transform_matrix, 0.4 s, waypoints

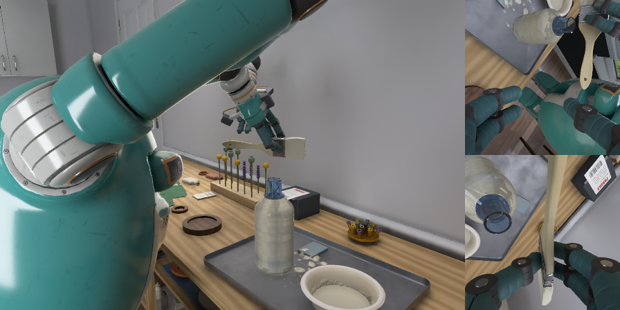R 426 75 306, 56 19 -80, 33 84 43, 1, tips 0 -7 145, 12 12 147, -12 11 147. L 385 261 343, -27 -58 -77, -32 -70 64, 44, tips 0 31 145, 12 -30 146, -12 -30 147. Base. Camera 160 -648 447, 21 96 -21, 98 -22 -3
right matrix: -0.758 0.329 0.563 0.426 0.506 0.841 0.189 0.075 -0.411 0.428 -0.805 0.306; gripper: 0.001; thumb: 0.000 -0.007 0.145; index: 0.012 0.012 0.147; middle: -0.012 0.011 0.147
left matrix: 0.908 -0.321 -0.270 0.385 -0.420 -0.696 -0.582 0.261 -0.001 0.642 -0.767 0.343; gripper: 0.044; thumb: 0.000 0.031 0.145; index: 0.012 -0.030 0.146; middle: -0.012 -0.030 0.147
base: 0.000 0.000 0.000

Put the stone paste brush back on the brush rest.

right matrix: -0.608 0.350 0.713 0.450 0.689 0.679 0.254 0.167 -0.395 0.645 -0.654 0.316; gripper: 0.000; thumb: 0.000 0.021 0.127; index: 0.012 -0.013 0.134; middle: -0.012 -0.014 0.134
left matrix: 0.907 -0.296 -0.299 0.382 -0.420 -0.640 -0.643 0.289 -0.001 0.709 -0.705 0.354; thumb: 0.000 0.032 0.145
